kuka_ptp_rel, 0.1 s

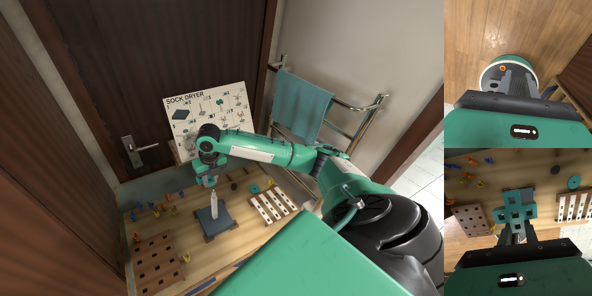R joints 39 52 -46 112 63 -100 55, 511 -301 1077, 1 2 -100, -15 -99 -2, 27. L joints -50 -4 27 99 -157 53 -123, 4 401 705, 0 0 -100, 100 3 0, 30. Torso joints 859. Base. Head -38 42. Camera 117 -54 1658, 59 -46 -66, -61 -79 0

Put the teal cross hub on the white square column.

R: PTP_REL {A1 0.04, A2 0.03, A3 -0.02, A4 -0.06, A5 0.03, A6 -0.13, A7 0.09}
R: GRIP(16.2)
